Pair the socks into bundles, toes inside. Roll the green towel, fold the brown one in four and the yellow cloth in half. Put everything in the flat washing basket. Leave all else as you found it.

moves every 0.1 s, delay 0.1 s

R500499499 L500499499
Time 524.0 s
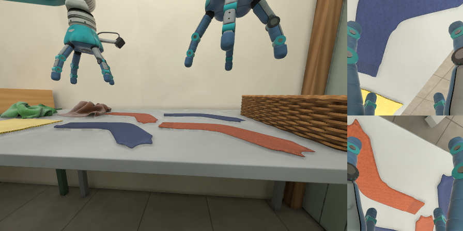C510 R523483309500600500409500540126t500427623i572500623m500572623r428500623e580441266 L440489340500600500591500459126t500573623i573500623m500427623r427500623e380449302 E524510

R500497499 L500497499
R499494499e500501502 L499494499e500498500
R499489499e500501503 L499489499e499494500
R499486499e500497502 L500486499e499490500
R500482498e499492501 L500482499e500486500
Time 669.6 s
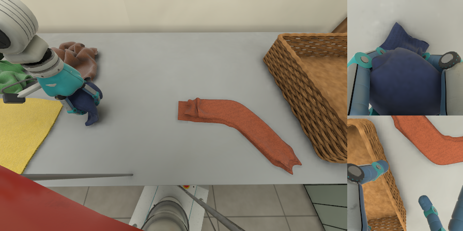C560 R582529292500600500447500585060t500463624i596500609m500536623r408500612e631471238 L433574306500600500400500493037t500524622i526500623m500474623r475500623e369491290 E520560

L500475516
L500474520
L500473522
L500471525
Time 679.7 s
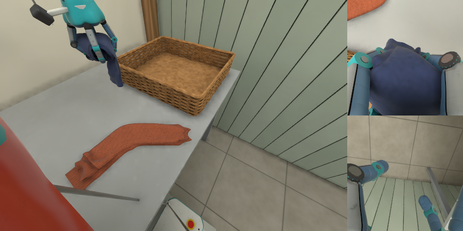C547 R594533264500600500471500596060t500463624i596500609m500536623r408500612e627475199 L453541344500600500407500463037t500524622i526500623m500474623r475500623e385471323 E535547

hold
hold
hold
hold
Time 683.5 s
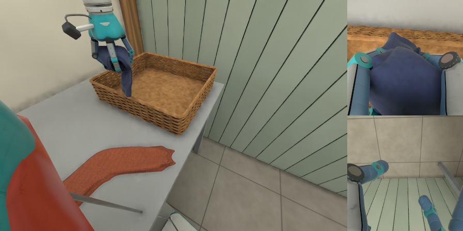C546 R595533261500600500475500597060t500463624i596500609m500536623r408500612e627476198 L456541345500600501406500466037t500524622i526500623m500474623r475500623e386472324 E537546

R504501501 B537493460
B539494459
B536493468
B527491483
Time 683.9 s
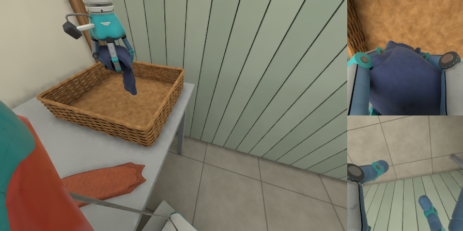C546 R596534261500600500474500597060t500463624i596500609m500536623r408500612e626476195 L457542345500600500406500466037t500524622i526500623m500474623r475500623e389472326 E537546

R499499499 L499498498 B516490500
B510489519
B516490529
R500498499 L499498498 B527491542
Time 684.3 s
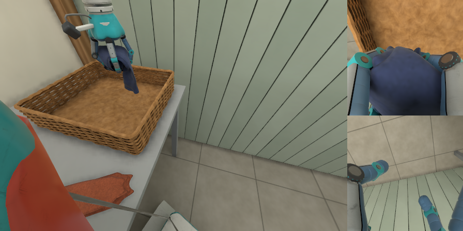C546 R595534261500600500474500597060t500463624i596500609m500536623r408500612e626476195 L456541345500600500406500466037t500524622i526500623m500474623r475500623e389472326 E537546

B538493565
R502501506 L501502504 B547494584
R498499502 L497500501 B552496595
B553500595
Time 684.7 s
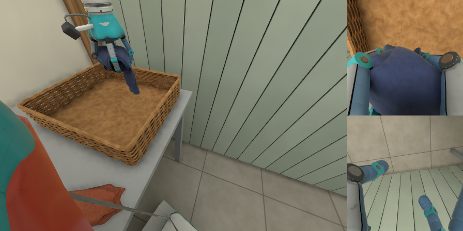C546 R595534261500600500474500597060t500463624i596500609m500536623r408500612e626476196 L456541345500600500406500466037t500524622i526500623m500474623r475500623e388471326 E537546

B550502585
L500500501 B544504571
B534505552
B522507525
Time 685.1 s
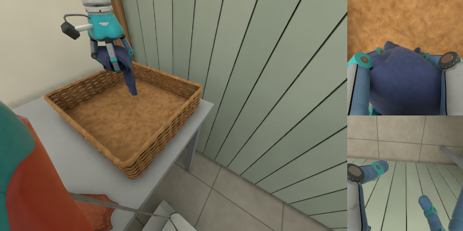C546 R595534261500600500474500597060t500463624i596500609m500536623r408500612e624476190 L456542345499600500406499466037t500524622i526500623m500474623r475500623e389471327 E537546

R498497496 L500497498
R499498495 L501497498
R499498496
L499499499
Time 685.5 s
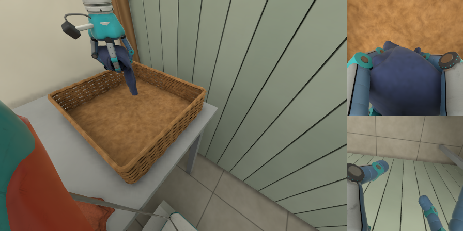C546 R595534261500600500475500597060t500463624i596500609m500536623r408500612e626476195 L456541345500600500406500466037t500524622i526500623m500474623r475500623e388471326 E537546

hold
hold
hold
hold
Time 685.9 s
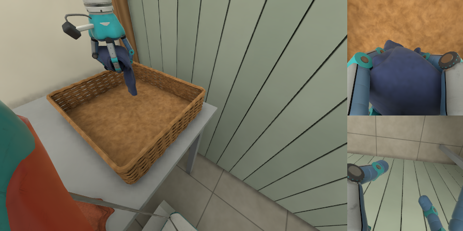C546 R595534261500600500475500597060t500463624i596500609m500536623r408500612e626476195 L456541345500600500406500466037t500524622i526500623m500474623r475500623e388472326 E537546

hold
hold
B500500500
hold
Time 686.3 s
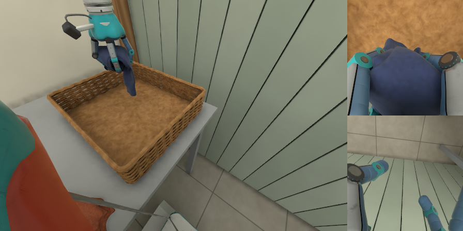C546 R595534261500600500475500597060t500463624i596500609m500536623r408500612e626476195 L456541345500600500406500466037t500524622i526500623m500474623r475500623e388472326 E537546

hold
hold
hold
hold
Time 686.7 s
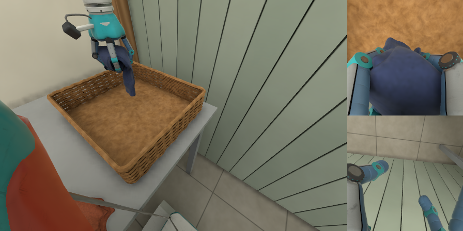C546 R595534261500600500474500597060t500463624i596500609m500536623r408500612e626476195 L456541345500600500406500466037t500524622i526500623m500474623r475500623e388472326 E537546

hold
hold
hold
hold
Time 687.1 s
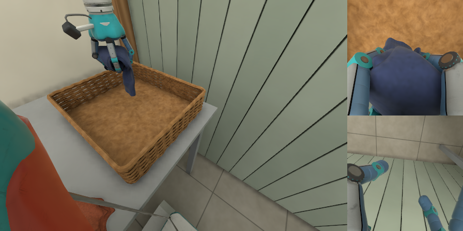C546 R595534261500600500475500597060t500463624i596500609m500536623r408500612e626476195 L456541345500600500406500466037t500524622i526500623m500474623r475500623e388472326 E537546

hold
hold
hold
hold
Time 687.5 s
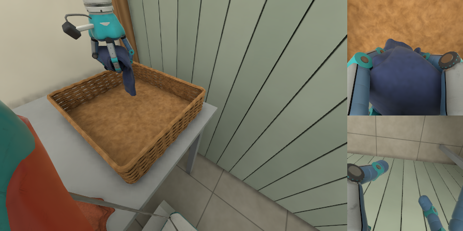C546 R595534261500600500475500597060t500463624i596500609m500536623r408500612e626476195 L456541345500600500406500466037t500524622i526500623m500474623r475500623e388472326 E537546

hold
hold
hold
hold
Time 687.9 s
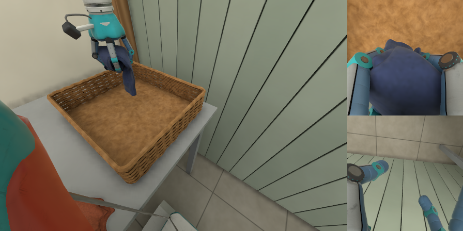C546 R595534261500600500475500597060t500463624i596500609m500536623r408500612e626476195 L456541345500600500406500466037t500524622i526500623m500474623r475500623e388472326 E537546

hold
L498500501500499500500
L493504509500493500500
L487509517501488499500
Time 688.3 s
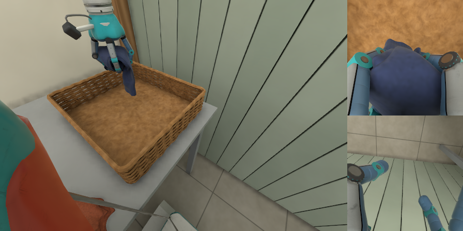C546 R595534261500600500475500597060t500463624i596500609m500536623r408500612e626476195 L455542347500600500408500462037t500524622i526500623m500474623r475500623e388472326 E537546

L484512520501485499500
L484512520501484499500
L485512520501484499500
L486512519502485499500
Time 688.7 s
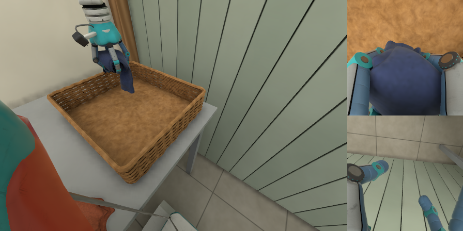C546 R595534261500600500475500597060t500463624i596500609m500536623r408500612e626476195 L449548356501600501419502442037t500524622i526500623m500474623r475500623e386472325 E537546

L487512518501485500500
L488512516501484500500
L490512515501484499500
L490512515501485499500
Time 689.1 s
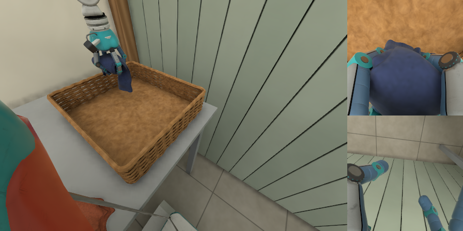C546 R595534261500600500475500597060t500463624i596500609m500536623r408500612e626476195 L444554363501600503435503424037t500524622i526500623m500474623r475500623e386476324 E537546

L491512514501485499500
L492512512502485499500
L493512511502485500500
L494512510501484500500
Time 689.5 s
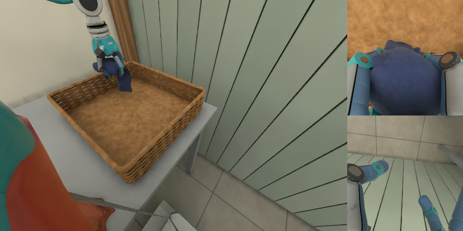C546 R595534261500600500475500597060t500463624i596500609m500536623r408500612e626476195 L441559369502600505451505413037t500524622i526500623m500474623r475500623e387478324 E537546

L495512510501484499500
L496512509501485499500
L497513507501485499500
L498513505502485499500
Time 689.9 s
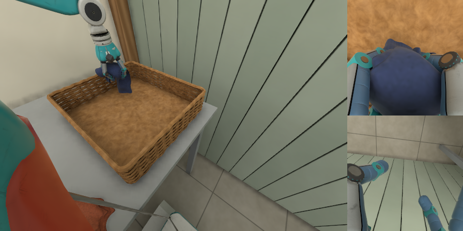C546 R595534261500600500475500597060t500463624i596500609m500536623r408500612e626476195 L439566374501600506476506403037t500524622i526500623m500474623r475500623e389484325 E537546

L499513504501491500500
L500513504
L501513503
L500513503
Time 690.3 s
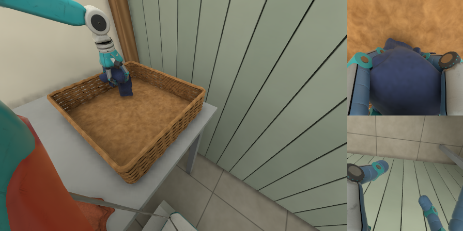C546 R595534261500600500475500597060t500463624i596500609m500536623r408500612e626476195 L439572375501600507484507402037t500524622i526500623m500474623r475500623e391489325 E537546

L500512503
L500511503
L501510504501500500500
L501509505502500499500
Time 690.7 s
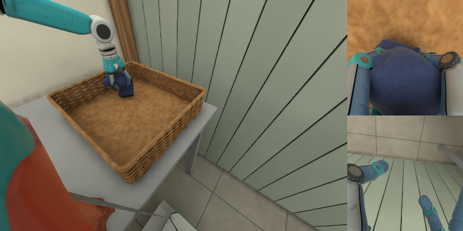C546 R595534261500600500475500597060t500463624i596500609m500536623r408500612e626476195 L439577377501600507484507402037t500524622i526500623m500474623r475500623e393492326 E537546

L501508507503500499500
L501508507503500500500
L502507508503500500500
L501507509
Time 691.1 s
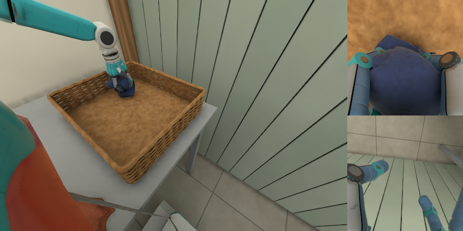C546 R595534261500600500475500597060t500463624i596500609m500536623r408500612e626476195 L440582380502599511484511402037t500524622i526500623m500474623r475500623e396496326 E537546

L501506508502500499500
L501506508503500499500
L500506508
L501505508501500500500
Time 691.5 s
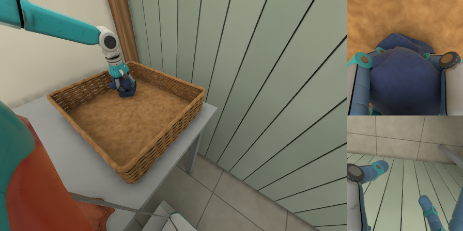C546 R595534261500600500475500597060t500463624i596500609m500536623r408500612e626476195 L440585385503599514484514402037t500524622i526500623m500474623r475500623e399499326 E537546

L502504509501500500500
L502505509
L501505508501500500500
L501504508502500500500
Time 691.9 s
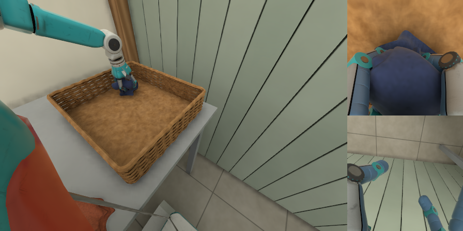C546 R595534261500600500475500597060t500463624i596500609m500536623r408500612e626476195 L441588388503599515484515402037t500524622i526500623m500474623r475500623e402501327 E537546

L501503509
L501503509
L501504509501500500500
L501503509
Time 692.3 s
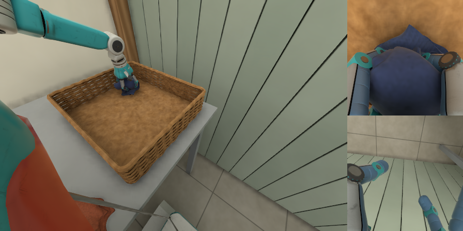C546 R595534261500600500475500597060t500463624i596500609m500536623r408500612e626476195 L442590393503599517484517403037t500524622i526500623m500474623r475500623e408504328 E537546

L501501505
hold
hold
hold
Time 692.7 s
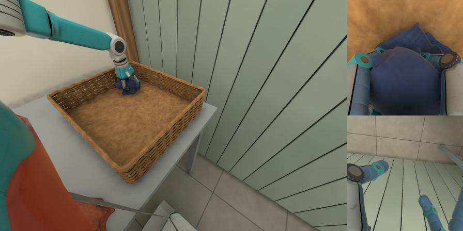C546 R595534261500600500475500597060t500463624i596500609m500536623r408500612e626476195 L442591394503599517484517403037t500524622i526500623m500474623r475500623e410505329 E537546

L499500500498500500500t500501501i501500500r499500500
L499501500496500500500t500503501i502500500m500499500r498500500
L500501500496500500500t500506501i505500500m500495500r494500500
L500501500496500501500t500504500i503500500m500496500r496500500
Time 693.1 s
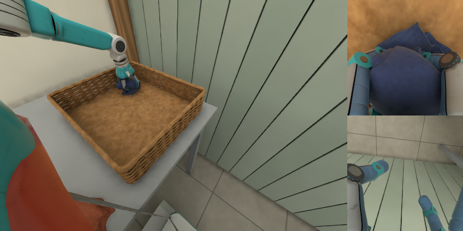C546 R595534261500600500475500597060t500463624i596500609m500536623r408500612e626476195 L442591395503599513484514402039t500526623i527500623m500474623r474500623e412505329 E537546

L500500499t500507500i506500500m500493500r493500500
Li505500500
hold
hold
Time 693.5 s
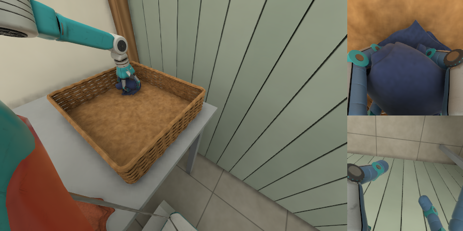C546 R595534261500600500475500597060t500463624i596500609m500536623r408500612e626476195 L442592395502599511484511402054t500534623i533500623m500466623r467500623e414506330 E537546

hold
Lt500503500i503500500m500497500r497500500
hold
hold
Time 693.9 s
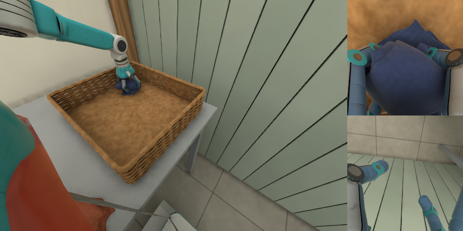C546 R595534261500600500475500597060t500463624i596500609m500536623r408500612e626476195 L442592394502599511484511402057t500535623i535500623m500465623r465500623e414506330 E537546

hold
Lt500503500i503500500m500497500r497500500
hold
hold
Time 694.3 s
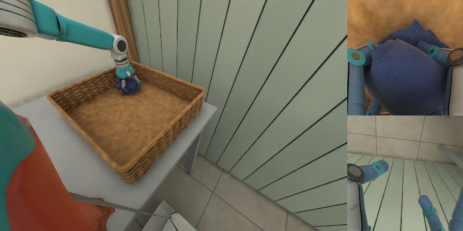C546 R595534261500600500475500597060t500463624i596500609m500536623r408500612e626476195 L442592394502599511484511402063t500538623i538500623m500462623r462500623e414506330 E537546

hold
Lt500503500i503500500m500497500r496500500
Li503500500m500497500r497500500
hold
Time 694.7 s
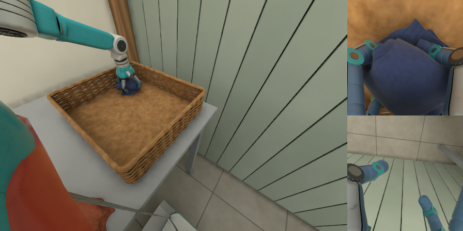C546 R595534261500600500475500597060t500463624i596500609m500536623r408500612e626476195 L442592394502599511484511402067t500540623i540500623m500460623r460500623e414506330 E537546

hold
Lt500503500i504500500m500496500r497500500
hold
Lt500503500r497500500
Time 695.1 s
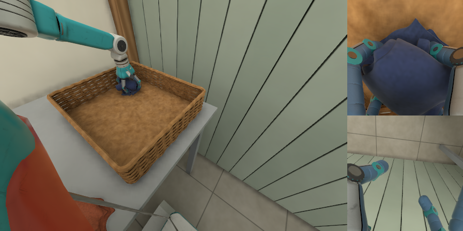C546 R595534261500600500475500597060t500463624i596500609m500536623r408500612e626476195 L442592395502599511484511402072t500543623i543500623m500457623r457500623e414506330 E537546

hold
Lt500504500i503500500m500497500r496500500
Lt500503500r497500500
hold
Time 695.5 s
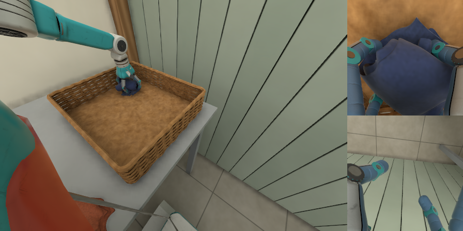C546 R595534261500600500475500597060t500463624i596500609m500536623r408500612e626476195 L442592395502599511484511402078t500546623i546500623m500454623r454500623e414506330 E537546

hold
Lt500503500i503500500m500497500r497500500
hold
hold
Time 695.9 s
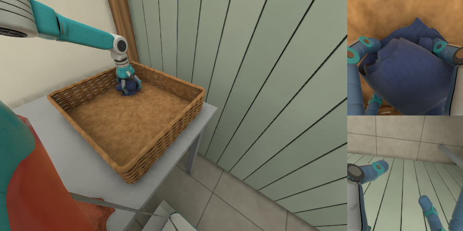C546 R595534261500600500475500597060t500463624i596500609m500536623r408500612e626476195 L442592394502599511484511402083t500548623i548500623m500452623r452500623e414506330 E537546

hold
Lt500504500i504500500m500496500r496500500
Lt500505500m500497500
L499499499
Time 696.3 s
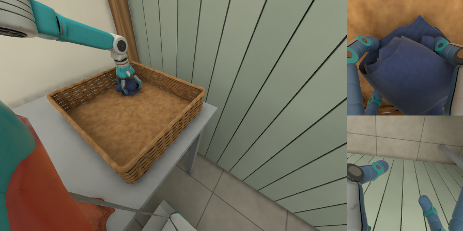C546 R595534261500600500475500597060t500463624i596500609m500536623r408500612e626476195 L442592395502599511484511402088t500551623i551500623m500449623r449500623e414506330 E537546

Lt500503500r499500500
Lt500505500i503500500m500497500r497500500
L500499499t500505499
hold
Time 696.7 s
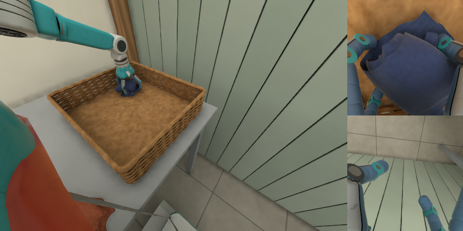C546 R595534261500600500475500597060t500463624i596500609m500536623r408500612e626476195 L442592394502599511484511402097t500556623i554500623m500446624r446500623e414506330 E537546

hold
Lt500503500i503500500m500496500r497500500
Lt500503500
hold
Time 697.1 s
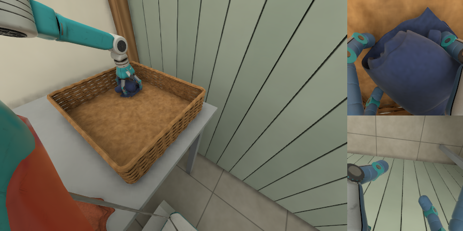C546 R595534261500600500475500597060t500463624i596500609m500536623r408500612e626476195 L442592394502599511484511402103t500559623i557500624m500443624r443500623e414506330 E537546

hold
Lt500503500i503500500m500497500r497500500
hold
Lt500503500
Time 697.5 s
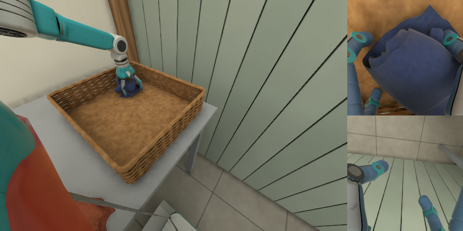C546 R595534261500600500475500597060t500463624i596500609m500536623r408500612e626476195 L442592394502599510484511402108t500562623i559500624m500440624r441500623e414506330 E537546

Lt500502500
Lt500505500i503500500m500497500r497500500
hold
L499499499
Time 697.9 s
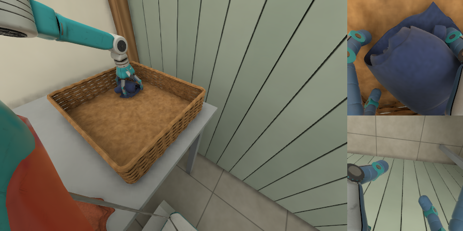C546 R595534261500600500475500597060t500463624i596500609m500536623r408500612e626476195 L442592394502599510484511402113t500565623i561500624m500439624r439500624e414506330 E537546

hold
L499499499t500504499i504500499m500497499r496500499
hold
Lr497500500
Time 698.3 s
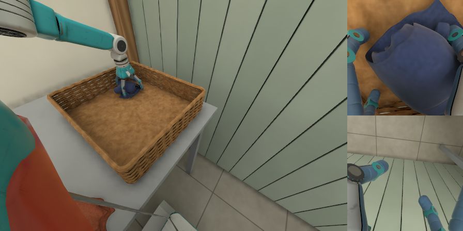C546 R595534261500600500475500597060t500463624i596500609m500536623r408500612e626476195 L442592394502599510484511402120t500569622i565500623m500436623r435500623e414506330 E537546

Li501500500
L500497499m500499500
L500489499t500500501
L499480498t500498501
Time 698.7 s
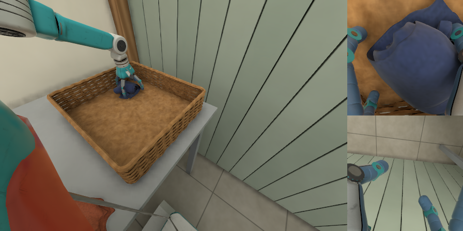C546 R595534261500600500475500597060t500463624i596500609m500536623r408500612e626476195 L442590394502599510484511402123t500570622i566500623m500434623r434500623e412505330 E537546

L499475498t500496501
L499475498e487484503
L500475498
L500475497t500499500
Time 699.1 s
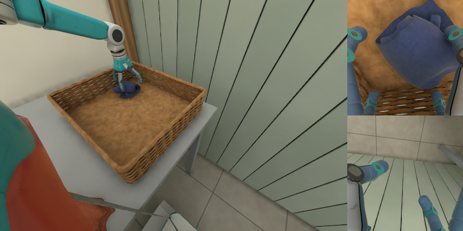C546 R595534261500600500475500597060t500463624i596500609m500536623r408500612e626476195 L442582393501599511484511402119t500567623i566500623m500434623r434500623e408500330 E537546

L500478486499504500500
L500480474498509500500
L499481469497511501500
L499480469497511501500
